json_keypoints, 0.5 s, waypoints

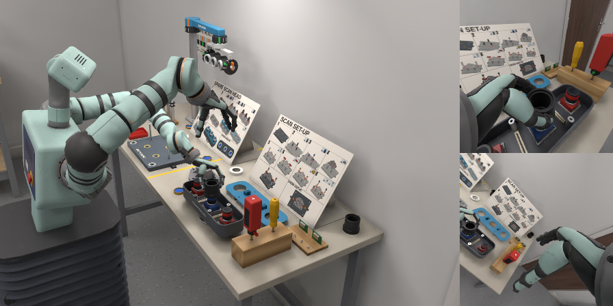R 390 -404 1264, 0 1 -100, 100 0 0, 81, tips 13 -10 103, 18 89 104, 3 90 105. L 502 -177 935, -17 -64 -75, -97 25 1, 45, tips 15 -8 105, 17 -66 105, 3 -67 105. Base. Camera -122 -1349 1746, 45 77 -46, 86 -50 1
{"right": {"points": [389.7, -405.0, 1383.7, 339.7, -404.0, 1263.6, 440.3, -403.9, 1263.8], "thumb": [12.7, -10.4, 103.3], "index": [17.8, 89.0, 104.3], "middle": [3.4, 89.6, 105.3]}, "left": {"points": [522.1, -99.9, 1024.9, 470.1, -168.5, 935.1, 533.2, -184.9, 934.7], "thumb": [14.6, -8.5, 104.6], "index": [17.4, -65.9, 105.2], "middle": [3.3, -66.7, 105.4]}, "base": [0.0, 0.0, 0.000]}

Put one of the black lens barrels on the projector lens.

{"right": {"points": [390.6, -405.4, 1383.3, 340.5, -404.4, 1263.3, 441.1, -404.4, 1263.4], "thumb": [12.6, -10.3, 103.3]}, "left": {"points": [522.3, -100.0, 1011.1, 477.4, -170.3, 921.2, 526.4, -183.1, 921.0], "thumb": [13.3, -37.5, 97.6], "index": [16.7, -47.3, 101.2], "middle": [3.7, -56.1, 103.1]}, "base": [-0.1, 0.2, 0.000]}
